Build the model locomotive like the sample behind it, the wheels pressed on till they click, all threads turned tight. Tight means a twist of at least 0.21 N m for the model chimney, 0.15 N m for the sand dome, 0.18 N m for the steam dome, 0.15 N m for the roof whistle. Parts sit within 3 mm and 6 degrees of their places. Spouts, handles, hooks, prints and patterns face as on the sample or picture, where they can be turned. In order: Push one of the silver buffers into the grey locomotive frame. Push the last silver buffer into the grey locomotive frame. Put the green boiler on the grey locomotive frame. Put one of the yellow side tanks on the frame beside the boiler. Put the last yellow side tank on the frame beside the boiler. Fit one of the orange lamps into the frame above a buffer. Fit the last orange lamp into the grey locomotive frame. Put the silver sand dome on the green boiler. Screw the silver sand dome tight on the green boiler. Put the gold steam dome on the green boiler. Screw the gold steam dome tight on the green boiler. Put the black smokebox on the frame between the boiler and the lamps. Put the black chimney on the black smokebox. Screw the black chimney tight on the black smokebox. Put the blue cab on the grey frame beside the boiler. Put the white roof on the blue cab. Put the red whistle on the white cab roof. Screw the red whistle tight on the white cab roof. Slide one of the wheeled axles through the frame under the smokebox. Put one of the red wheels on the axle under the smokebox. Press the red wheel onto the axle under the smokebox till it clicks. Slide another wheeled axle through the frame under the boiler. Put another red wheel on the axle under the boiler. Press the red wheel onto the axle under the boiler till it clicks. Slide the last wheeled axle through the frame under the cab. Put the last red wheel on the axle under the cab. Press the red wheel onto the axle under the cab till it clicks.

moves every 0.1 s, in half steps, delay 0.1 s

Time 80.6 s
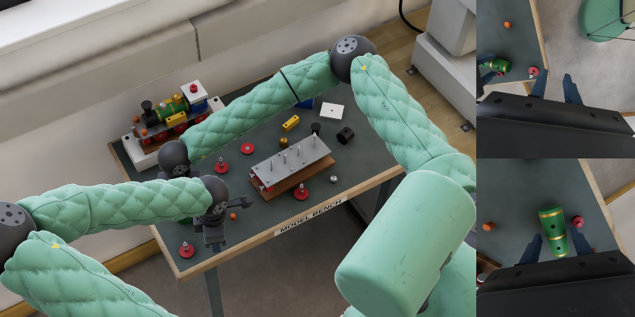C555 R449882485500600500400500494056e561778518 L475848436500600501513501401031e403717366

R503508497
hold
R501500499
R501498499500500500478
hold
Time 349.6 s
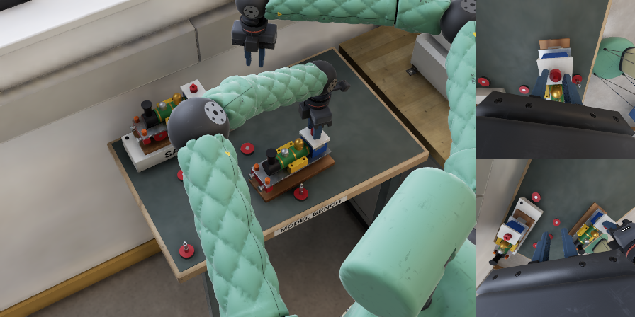C555 R500816555500600500598500482023e623756524 L540854524500600499527499404029e475736434

L501498496500568500500e449614501
L497498494500594500500e452622501
L497498494500606497500
L500498494499612499500e497554503
L500498494500612500500
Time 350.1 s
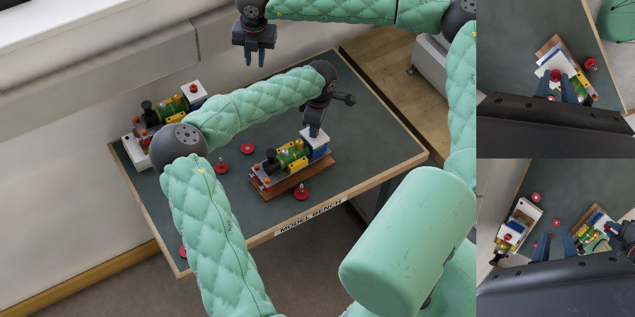C555 R500816555500600500598500482023e623756524 L540853525500600500457500410021e463754432

L500498494500612500500e506540506
L497498494499612499500
L497498494499610499500e510532507
L497498494500610500500
L497498494500610500500e509534505
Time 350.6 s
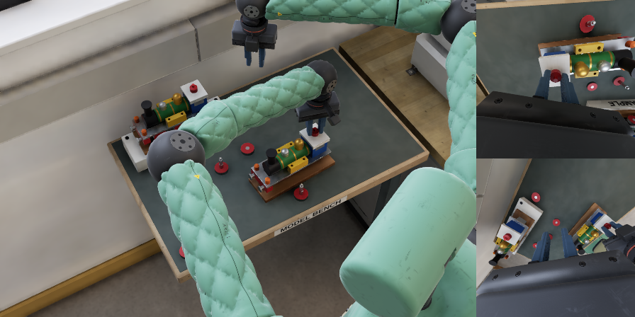C555 R500816555500600500598500482023e623756524 L540854525500600500401500487021e461759432

L497498494500612500500e507532504
L497498494499612501500
L497498494499612501500e510532504
L497498494499612501500e510528504
L497498494500614500500e510526507
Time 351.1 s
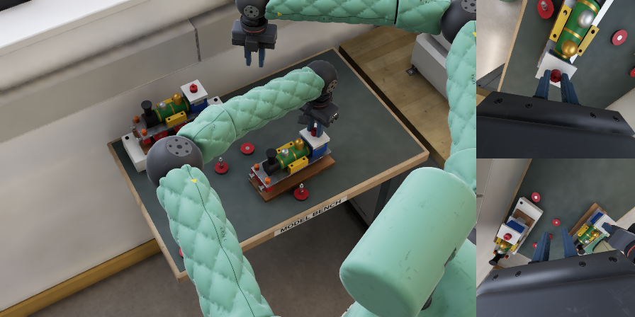C555 R500816555500600500598500482023e623756524 L540854525500600500435500576021e460763432

L497498494500610500500e511524505
L497498494499612501500
L497498494499614501500e513522507
L497498494500612500500
L497498494500610500500e513526507
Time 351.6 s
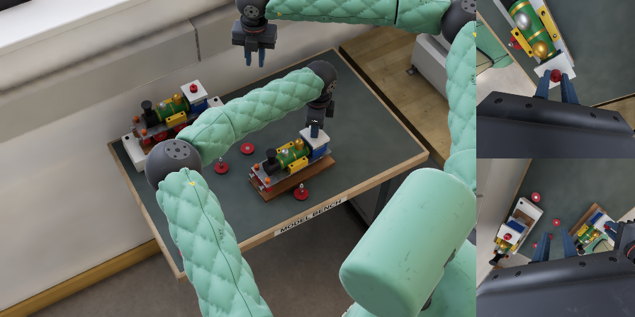C555 R500816555500600500598500482023e623757524 L540854525500600500529500596021e459765431

L497500494499610501500e514522505
L497500494500610500500
L497500494500614500500e514520505
Re487508502 L497500494499610501500
L497500494499610501500e516520507
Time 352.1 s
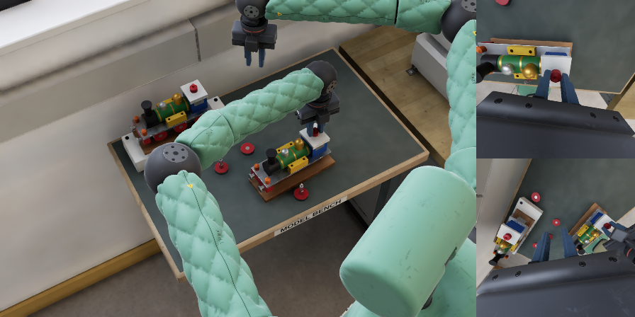C555 R500816555500600500598500482023e623756524 L540854524500600500596500529021e459768431

L497500494500604500510
L497498494500552500508
L497498494499492501500e519510507
Re490506502 L497498494499440501500e520504508
L501496496500408500500
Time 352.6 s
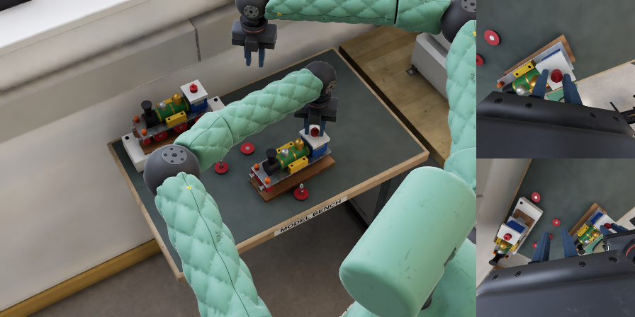C555 R500816555500600500598500482023e623756524 L540854524500600499599500487029e458769431

L501500496500394500500e517510508
L500494500500390500500
L501496499500388503500e519506507
L501498496499388501500e517506508
Re483506503 L501496496500390500500
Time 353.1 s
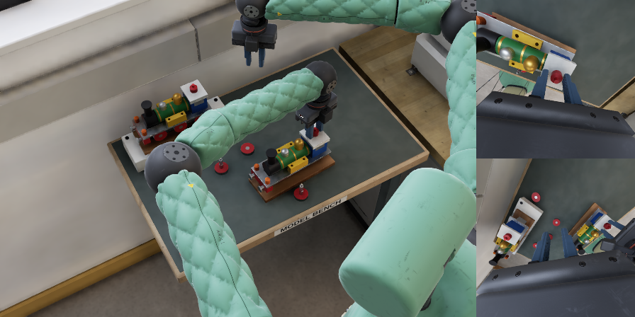C555 R500816555500600500598500482023e623756524 L540854524500600499568501573029e459767431

L497496497501388501500
L498492496501390501500
L500500494500388500500
Re486510503 L500496497500386500500e516510507
L500496497500390500500
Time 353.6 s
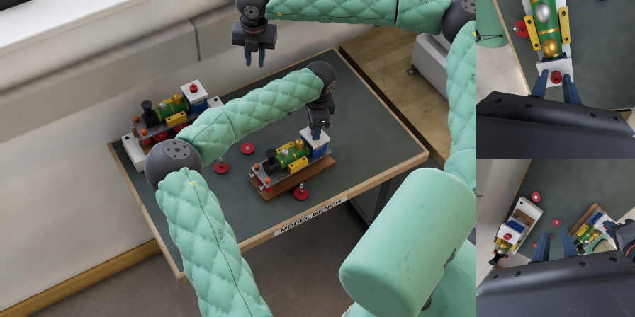C555 R500816555500600500598500482023e623756524 L540854524500600499475501597029e459765431

Re486510503 L500496497501390501500e520500508
L500498497500390500500
Re486510503 L500494497500388500500e520502508
L500496497500388500500
L500496497501390501500e519498507
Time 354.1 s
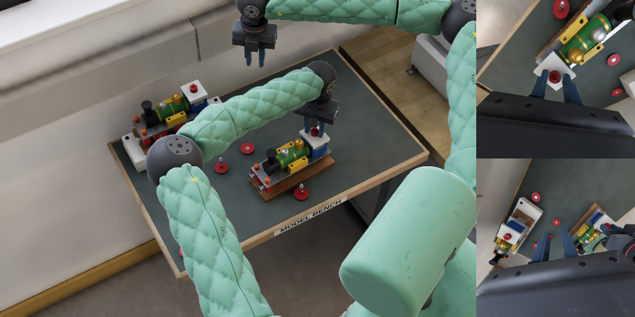C555 R500816555500600500598500482023e623757524 L540854524500600499405500532029e460762432

Re487506502 L500498497500390500500
L500496497500388500500
L501496496500388500500e520500508
L500496494501392501500
L500494497501392501500
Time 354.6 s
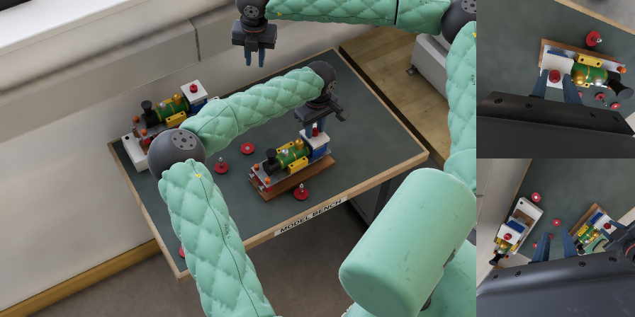C555 R500816555500600500598500482023e623757524 L540854524500600499421500438029e462758432

L500496497500388500500e521500509
L500498497500388500500
L500496497500390500500
L500498494500398500500e520502508
L498496496500434500500
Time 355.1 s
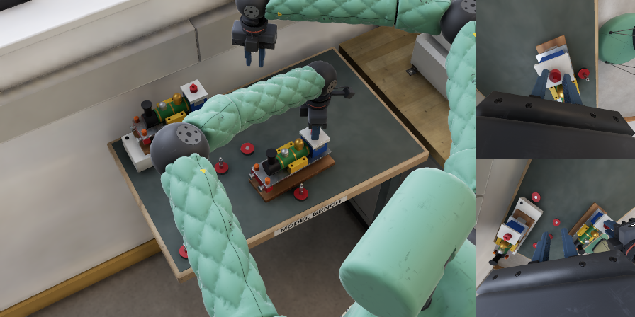C555 R500816555500600500598500482023e623757524 L540854524500600499509499400029e464753433

L500494497
L500496497501496501500
hold
hold
L500496497500516500482
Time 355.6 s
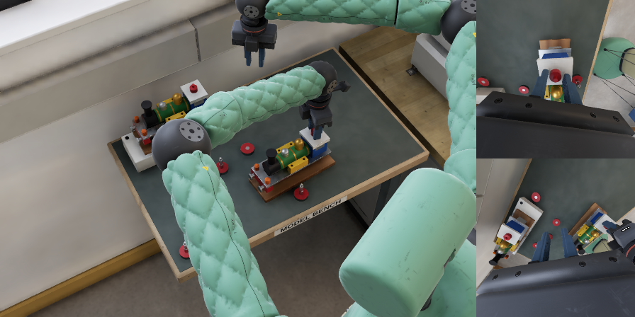C555 R500816555500600500598500482023e623757524 L540854524500600500528500404029e465751433

L500496497500536500500
L498498496500568500500e502538504
L500498494499594499500e502540504
L500498494499608499500
L500498494499610499500e504540504
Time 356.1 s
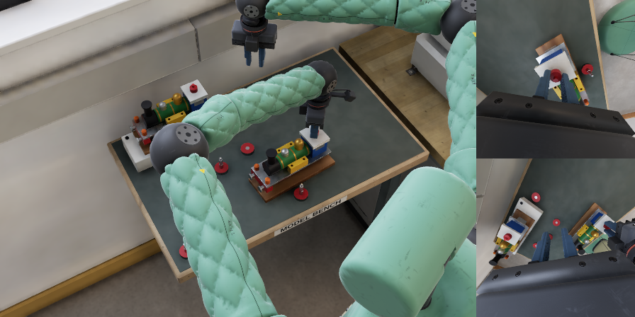C555 R500816555500600500598500482023e623756524 L540854525500600499476499403021e464754433

L500498494500614500500
L500498494499614499500e507534504
L498498493499610499500
L498498493500612500500e509532505
Re483504503 L498498493500610500500
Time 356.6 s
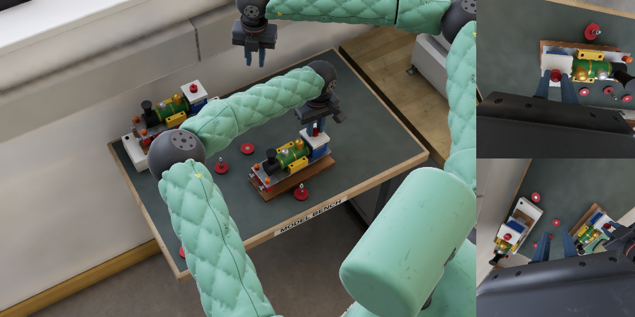C555 R500816555500600500598500482023e623757524 L540854525500600500405500468021e462758432

L498498493499612499500
L497498492497614500500
L497498492497612500500e510532504
L497498492497610500500e510528504
L496498493499610501500e510530504
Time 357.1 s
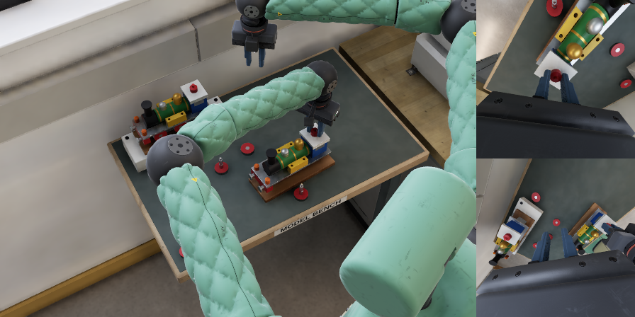C555 R500816555500600500598500482023e623756524 L541854525500600500421500562021e460762432

L496498493499610501500e511530505
L496498493499612501500e513524504
L496498493499612501500e511522505
Re486512503 L494498494499612501500e511526505
L494498494500610500500e513524507
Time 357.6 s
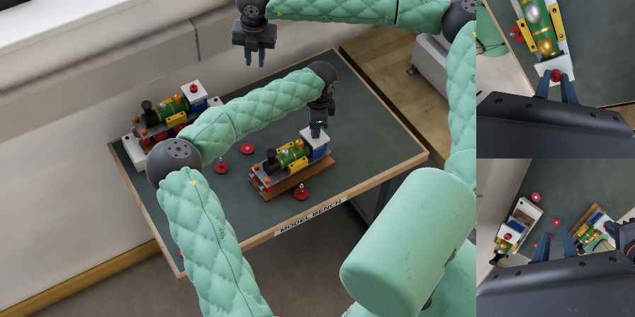C555 R500816555500600500598500482023e623756524 L541854524500600500509500600021e460765431

L494498494500610500500e513522507
L494498494499612501500e514524505
L496498496499610501500e514526505
R500494497 L496498496500612500500
L496498496500610500500e513522507
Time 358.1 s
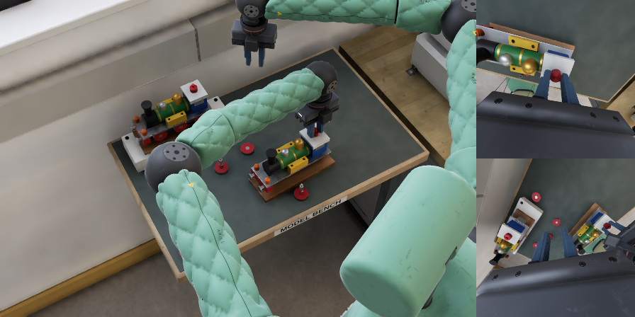C555 R500816555500600500598500482023e623756524 L541854524500600500588500547021e459767431

Re487500502 L496498496500612500500
L497498497500600500510
L497498497500554500508
L497498497500492500500
L500496497500440500500
